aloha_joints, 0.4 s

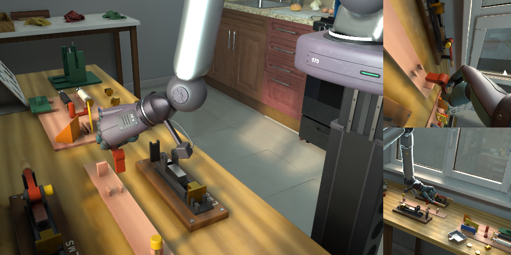R joints 20 62 2 106 39 -49 -71, 517 -278 944, -10 -73 -67, 99 -14 0, 2, tips 16 33 124, 16 55 126, 6 44 67, -10 40 59, -21 40 53. Torso joints 860. Camera 820 396 1331, -56 -71 -43, -79 62 0
[0.348, 1.088, 0.030, 1.846, 0.688, -0.852, -1.246, 0.02, 0.016, 0.033, 0.124, 0.016, 0.055, 0.126, 0.006, 0.044, 0.067, -0.010, 0.040, 0.059, -0.021, 0.040, 0.053, 0.860]

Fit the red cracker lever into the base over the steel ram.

[0.369, 0.889, 0.031, 2.178, 0.611, -0.954, -1.143, 0.00, 0.016, 0.045, 0.121, 0.018, 0.043, 0.121, 0.006, 0.044, 0.063, -0.010, 0.042, 0.056, -0.021, 0.040, 0.052, 0.860]
